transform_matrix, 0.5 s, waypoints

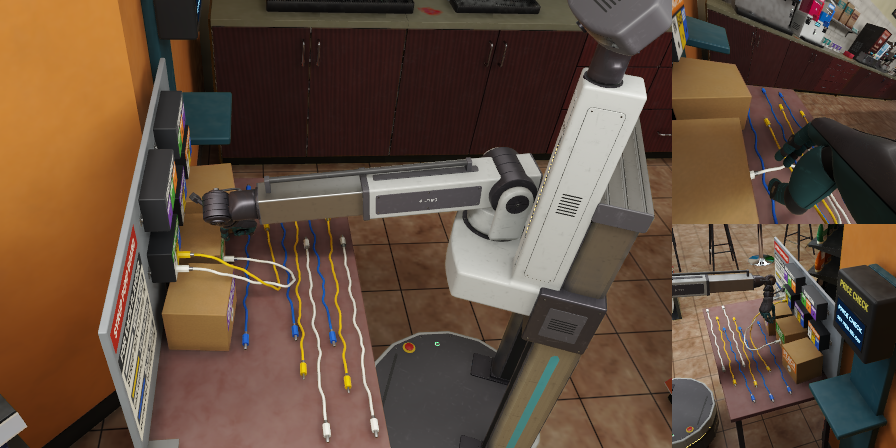R 728 146 935, 24 -5 -97, -36 -93 -5, 24, tips 15 28 122, 24 67 123, 7 67 123, -9 31 78, -18 32 70. Base. Camera 164 1272 2095, 17 -73 -66, -96 -29 6
matrix: 0.900 -0.361 0.245 0.728 -0.361 -0.932 -0.046 0.146 0.244 -0.047 -0.969 0.935; gripper: 0.024; thumb: 0.015 0.028 0.122; index: 0.024 0.067 0.123; middle: 0.007 0.067 0.123; ring: -0.009 0.031 0.078; little: -0.018 0.032 0.070
base: 0.000 0.000 0.000

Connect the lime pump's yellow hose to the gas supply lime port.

matrix: 0.529 -0.830 0.175 0.705 -0.795 -0.557 -0.241 -0.030 0.298 -0.011 -0.954 0.835; middle: 0.007 0.068 0.122; little: -0.017 0.032 0.071
